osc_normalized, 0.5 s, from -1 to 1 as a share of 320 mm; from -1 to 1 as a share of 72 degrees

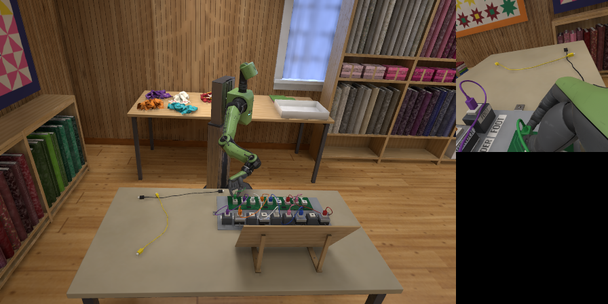R 368 -806 905, 31 -65 -69, -90 -44 0, 2, tips 15 35 124, 16 59 125, 6 45 62, -10 43 56. Base. Camera 789 -1918 1801, -35 81 -47, 90 42 6

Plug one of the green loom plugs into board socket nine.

[0.001, 0.004, -0.024, 0.007, -0.003, 0.001, 1.00, -0.002, 0.015, -0.005, 0.003, -0.018, -0.006, 0.000, 0.000, 0.000, 0.000, 0.000, 0.000, 0.000, 0.000, 0.000]
